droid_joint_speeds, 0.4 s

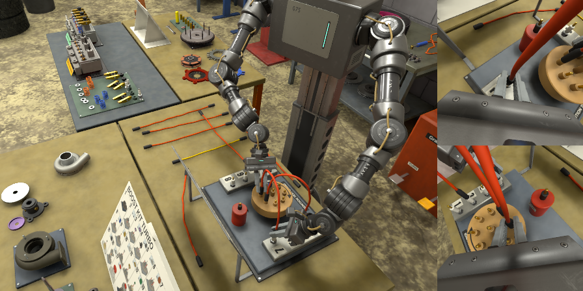R joints 49 -1 -83 70 -23 -38 67, 539 165 939, 44 52 -73, 76 -65 0, 15. L joints 58 34 -84 40 -41 32 29, 636 304 914, 26 -64 -72, -93 -36 -3, 15. Torso joints 933. Base. Camera 1221 588 1876, -53 -51 -68, -70 71 2

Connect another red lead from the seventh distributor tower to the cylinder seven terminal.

[0.02, 0.05, 0.06, 0.20, -0.10, -0.13, 0.07, 1.00, -0.01, 0.18, 0.15, 0.39, -0.06, -0.23, 0.07, 1.00, -0.001, 0.000, 0.000, 0.000]
